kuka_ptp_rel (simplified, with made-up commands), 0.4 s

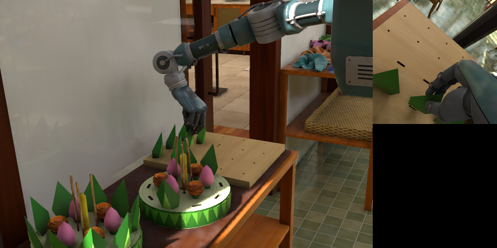R joints 78 25 -104 45 -75 94 19, 592 -223 106, 17 0 -99, -99 0 -17, 4, tips 15 38 125, 24 57 126, 7 56 126, -10 40 63, -21 39 57. Torso joints 821. Base. Camera -67 937 601, 47 -81 -34, -87 -49 -4

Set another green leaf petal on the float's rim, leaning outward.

PTP_REL {A1 8.12, A2 2.14, A3 0.09, A4 12.30, A5 -2.27, A6 6.62, A7 -4.18}
GRIP(0.0)
SET_ring({ring_x 0.1, ring_y 0.9, ring_z -1.4})
SET_little({little_x -0.3, little_y 1.1, little_z -1.1})
